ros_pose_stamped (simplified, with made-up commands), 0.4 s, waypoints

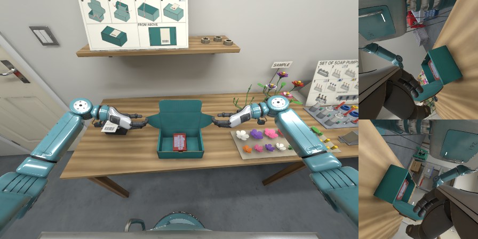R 531 -181 170, 61 64 -47, -72 69 0, 30, tips 15 25 124, 21 69 126, 4 70 126. L 524 174 170, 64 -61 -47, 69 72 0, 30, tips 15 -24 124, 21 -69 125, 4 -69 125. Base. Head 0 48. Camera 145 0 586, 67 0 -74, 0 -100 0
right_pose: {position: {x: 0.5308, y: -0.1808, z: 0.1705}, orientation: {x: -0.337, y: 0.788, z: 0.201, w: 0.474}}
right_gripper: {position: 0.0296}
right_thumb: {thumb_x: 0.0153, thumb_y: 0.0249, thumb_z: 0.1244}
right_index: {index_x: 0.0210, index_y: 0.0694, index_z: 0.1255}
right_middle: {middle_x: 0.0040, middle_y: 0.0696, middle_z: 0.1257}
left_pose: {position: {x: 0.5237, y: 0.1738, z: 0.1699}, orientation: {x: 0.320, y: 0.796, z: -0.191, w: 0.476}}
left_gripper: {position: 0.0296}
left_thumb: {thumb_x: 0.0152, thumb_y: -0.0244, thumb_z: 0.1243}
left_index: {index_x: 0.0212, index_y: -0.0691, index_z: 0.1252}
left_middle: {middle_x: 0.0042, middle_y: -0.0690, middle_z: 0.1251}
base: {forward: 0.0000, left: 0.0000, turn_left: 0.000}
head: {pan: 0.001, tilt: 0.836}

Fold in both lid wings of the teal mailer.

right_pose: {position: {x: 0.5304, y: -0.1508, z: 0.1700}, orientation: {x: -0.337, y: 0.788, z: 0.202, w: 0.474}}
right_gripper: {position: 0.0293}
right_thumb: {thumb_x: 0.0154, thumb_y: 0.0248, thumb_z: 0.1244}
right_index: {index_x: 0.0210, index_y: 0.0688, index_z: 0.1258}
left_pose: {position: {x: 0.5246, y: 0.1423, z: 0.1699}, orientation: {x: 0.320, y: 0.796, z: -0.191, w: 0.477}}
left_gripper: {position: 0.0295}
left_thumb: {thumb_x: 0.0155, thumb_y: -0.0244, thumb_z: 0.1238}
left_index: {index_x: 0.0212, index_y: -0.0692, index_z: 0.1250}
left_middle: {middle_x: 0.0043, middle_y: -0.0691, middle_z: 0.1252}
head: {pan: 0.000, tilt: 0.833}
